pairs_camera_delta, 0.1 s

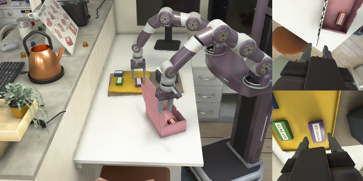R 17 -96 2086, 5 83 56, 100 -7 1, 67. L 141 92 1524, -3 84 54, 94 -17 31, 40. Base. Camera 1164, -5 -83 -56

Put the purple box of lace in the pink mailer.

R: position x=+0 y=+5 z=+5 rotation rx=+0.1 ry=-0.1 rz=+0.0 | L: position x=+0 y=+0 z=+0
